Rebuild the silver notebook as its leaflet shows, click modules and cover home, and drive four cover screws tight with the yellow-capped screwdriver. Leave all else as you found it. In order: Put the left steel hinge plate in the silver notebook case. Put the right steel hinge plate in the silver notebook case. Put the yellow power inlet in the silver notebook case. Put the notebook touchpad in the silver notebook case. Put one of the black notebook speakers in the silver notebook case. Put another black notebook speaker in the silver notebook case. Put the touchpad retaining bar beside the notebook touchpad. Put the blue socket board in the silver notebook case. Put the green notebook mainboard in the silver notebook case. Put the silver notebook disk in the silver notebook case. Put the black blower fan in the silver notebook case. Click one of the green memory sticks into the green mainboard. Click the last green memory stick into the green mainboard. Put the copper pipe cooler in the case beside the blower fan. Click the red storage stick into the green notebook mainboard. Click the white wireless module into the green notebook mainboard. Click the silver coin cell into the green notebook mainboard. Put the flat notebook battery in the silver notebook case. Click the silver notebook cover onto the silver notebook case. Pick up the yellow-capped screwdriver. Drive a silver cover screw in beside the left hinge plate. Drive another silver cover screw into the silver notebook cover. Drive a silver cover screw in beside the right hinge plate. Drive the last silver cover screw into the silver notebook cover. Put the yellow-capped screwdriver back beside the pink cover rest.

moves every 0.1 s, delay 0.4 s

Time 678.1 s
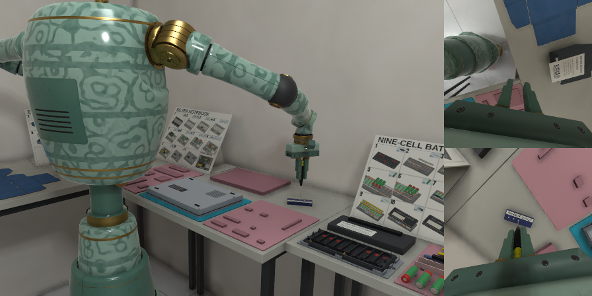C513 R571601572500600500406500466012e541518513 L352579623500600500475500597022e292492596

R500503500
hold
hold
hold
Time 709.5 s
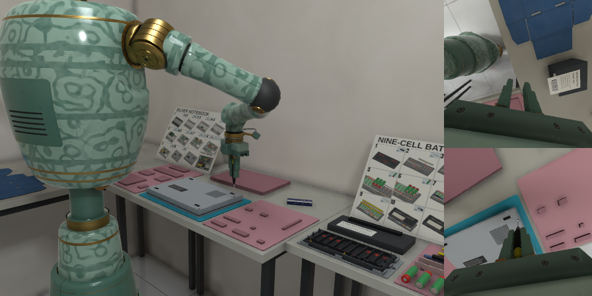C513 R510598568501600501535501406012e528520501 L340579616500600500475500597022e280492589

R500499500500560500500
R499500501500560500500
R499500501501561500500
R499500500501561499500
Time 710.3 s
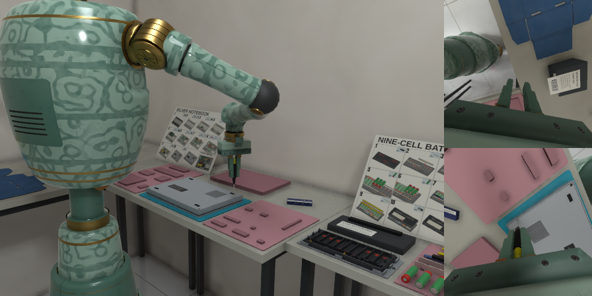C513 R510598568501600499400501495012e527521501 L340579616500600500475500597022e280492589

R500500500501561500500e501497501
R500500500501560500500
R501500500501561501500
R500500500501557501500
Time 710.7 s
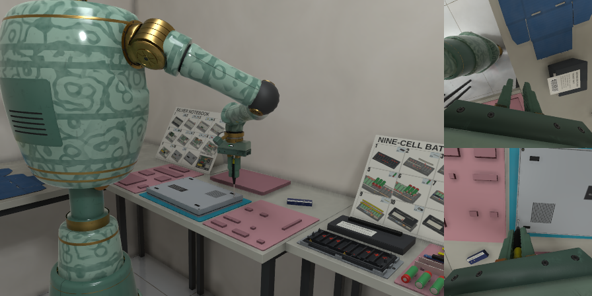C513 R510598568500600499426500567012e527522501 L340579616500600500475500597022e280492589

R500500500501536500500
R500500500
R500500500500502500500
hold
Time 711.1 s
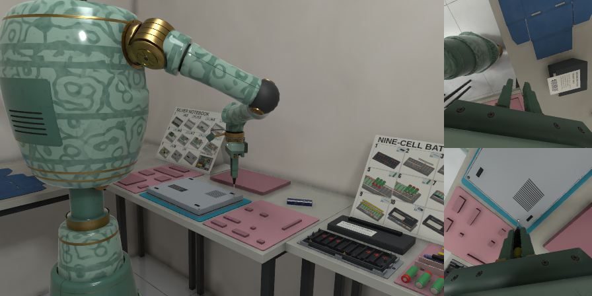C513 R510598568499600500505501600012e527521501 L340579616500600500475500597022e280492589

hold
hold
R500499500500475500500
R500498500500450500500
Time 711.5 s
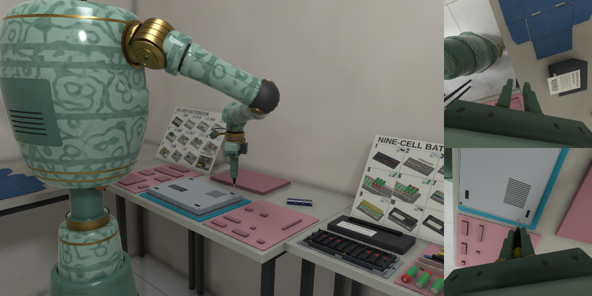C513 R510598568499600500526501597012e527521501 L340579616500600500475500597022e280492589

R500497500500440500500
R500498500499440500500
R500499500499440500500
R499499500499440500500
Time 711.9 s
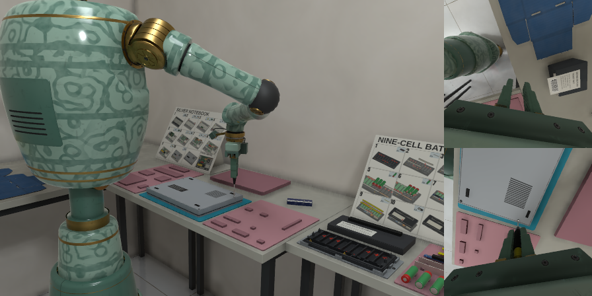C513 R510598568499600500502500600012e527521501 L340579616500600500475500597022e280492589

R500499499499440499500
R500499499500439499500
R500499500500440500500
R500500500499439500500
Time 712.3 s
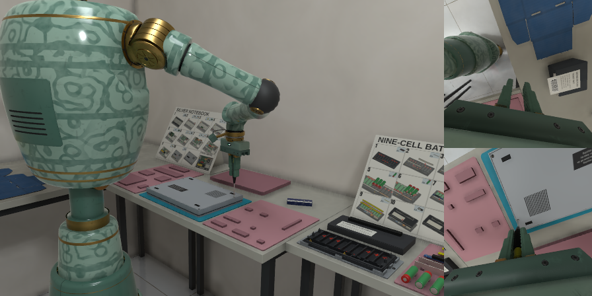C513 R510598568499600499424500566012e527521502 L340579616500600500475500597022e280492589

R500500500499439500500
R500500499500444500500
R500499499500464500500
hold
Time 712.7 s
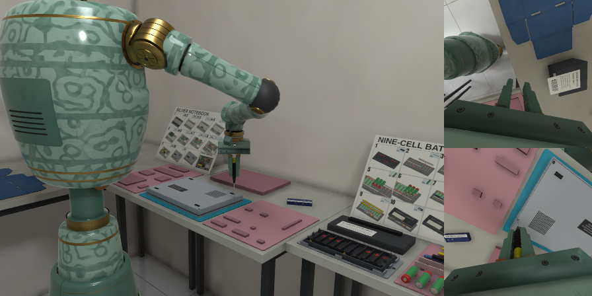C513 R510597568501600499401500483012e527521501 L340579616500600500475500597022e280492589

hold
R500500500500500500500
hold
hold
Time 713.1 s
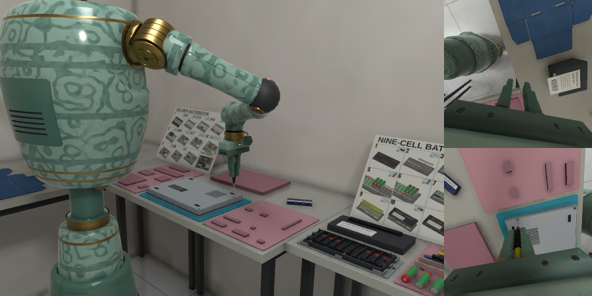C513 R510597568501600500432500427012e527520501 L340579616500600500475500597022e280492589

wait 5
R500500500500475500500
R500500501500450500500
R500500500500440500500
R501500500500440500500
R501500500500439500500
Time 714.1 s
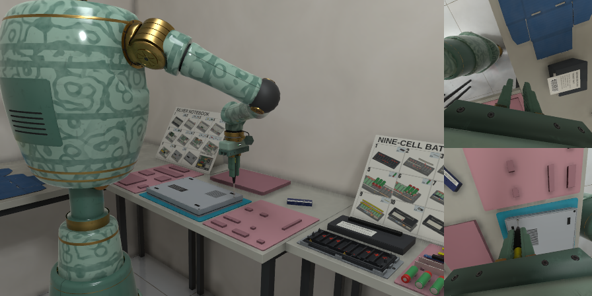C513 R510598568501600500442500418012e527520501 L340579616500600500475500597022e280492589

R500500500500439500500
R500500500499439500500
R500500500499439499500
R500500500500440500500
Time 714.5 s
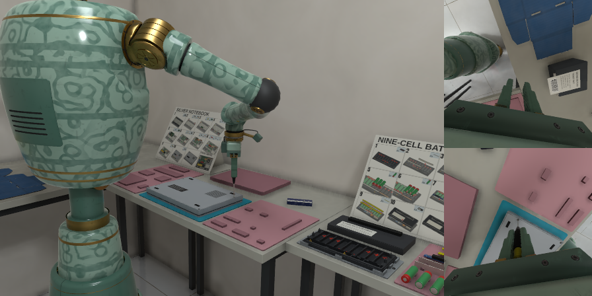C513 R511598568500600501516501401012e527520501 L340579616500600500475500597022e280492589

R499500500500440500500
R499500500499440500500
R499501500499447499500
R500501500500488500500
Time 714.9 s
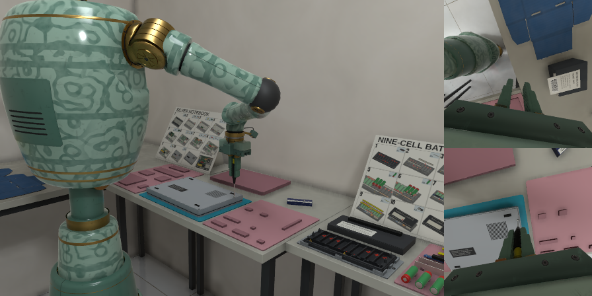C513 R511598568500600501587500451012e528520501 L340579616500600500475500597022e280492589

R500500499501533500500
R500500499501556500500
R500500499501561500500
R500500500501560500500
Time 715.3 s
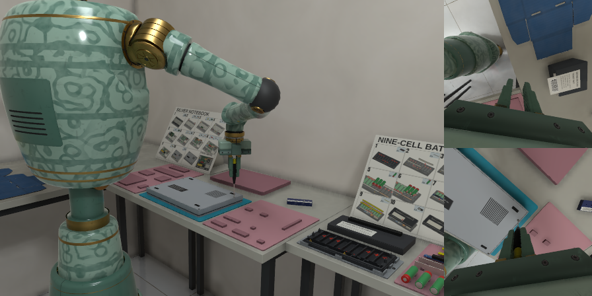C513 R510598568500600500597500524012e527520501 L340579616500600500475500597022e280492589

R500500500501561500500
R500500500501561501500
R500500499501561501500
R500500499500560501500
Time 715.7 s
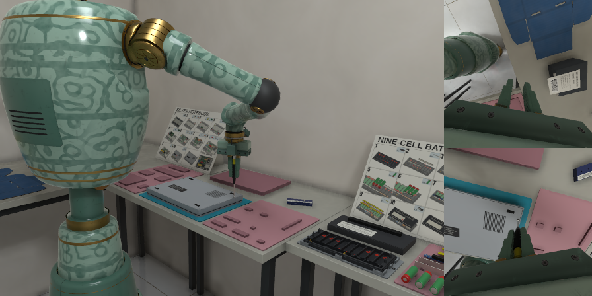C513 R510598568500600501586500449012e527520501 L340579616500600500475500597022e280492589

R500500500499560500500
R500500500499561500500
R500500500500561500500
R500500500501561500500e501498502
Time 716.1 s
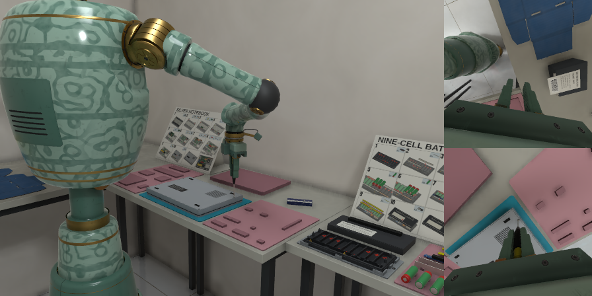C513 R510598568500600501503501400012e527521500 L340579616500600500475500597022e280492589

R500500500500561499500
R500500500500561500500
R499500500501561500500
R500500499501560500500
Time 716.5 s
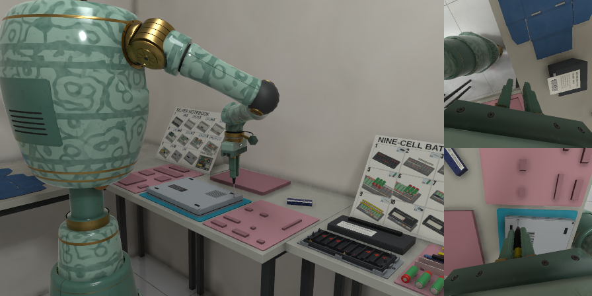C513 R510598568501600499432500426012e527521501 L340579616500600500475500597022e280492589

R500500499501561500500
R500500500501561500500
R500500500501561500500
R500500500501561500500
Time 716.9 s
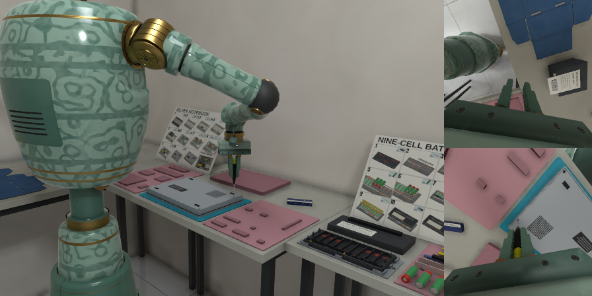C513 R510598568500600499400501506012e527521502 L340579616500600500475500597022e280492589

R500500499501560500500
R500500500501560501500
R501500500501557501500
R501500500500536500500
